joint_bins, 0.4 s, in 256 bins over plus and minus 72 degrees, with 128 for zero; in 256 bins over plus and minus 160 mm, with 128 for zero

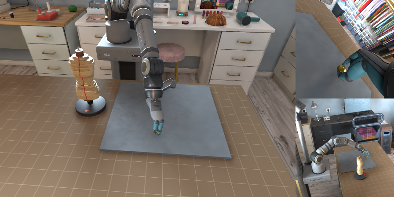R joints -31 62 -11 66 -7 18 27, 629 242 41, 0 0 -100, 99 15 0, 11, tips 12 23 104, 13 56 105, 6 36 57. Torso joints 515. Base. Camera 1105 236 549, -79 -5 -62, -7 100 1

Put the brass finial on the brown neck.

169 105 168 143 129 146 76 0 128 128 128 128 128 128 128 128 127 128 128 128 128
